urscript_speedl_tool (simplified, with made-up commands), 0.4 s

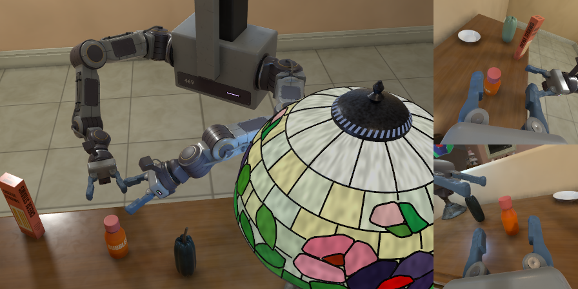R -291 872 793, 30 8 -95, -95 -4 -30, 72. L -211 806 720, -87 46 -16, -18 0 98, 72. Base. Camera 983, -1 67 74, 100 1 0

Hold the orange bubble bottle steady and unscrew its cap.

right: speedl(in_tool([0.000, -0.004, 0.016, -0.05, 0.03, 0.06]), a=5)
right: rq_move(0)
left: speedl(in_tool([0.001, -0.001, 0.002, 0.02, 0.00, -0.01]), a=5)
left: rq_move(0)
set_base([0.000, 0.000, 0.000])
